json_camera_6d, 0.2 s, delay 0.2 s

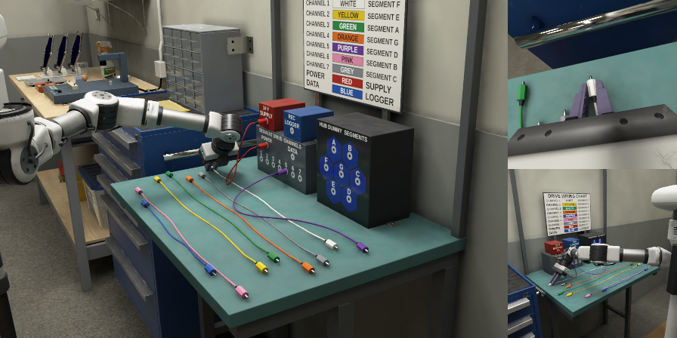R -135 -9 1779, -31 48 82, 88 -19 44, 14. Base. Camera 563, -4 -95 -32
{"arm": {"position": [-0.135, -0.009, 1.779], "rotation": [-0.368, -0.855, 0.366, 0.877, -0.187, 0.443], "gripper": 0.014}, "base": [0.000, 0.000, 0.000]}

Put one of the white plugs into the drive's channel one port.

{"arm": {"position": [-0.152, -0.038, 1.759], "rotation": [-0.230, -0.879, 0.418, 0.958, -0.128, 0.257], "gripper": 0.000}, "base": [0.000, 0.000, 0.000]}
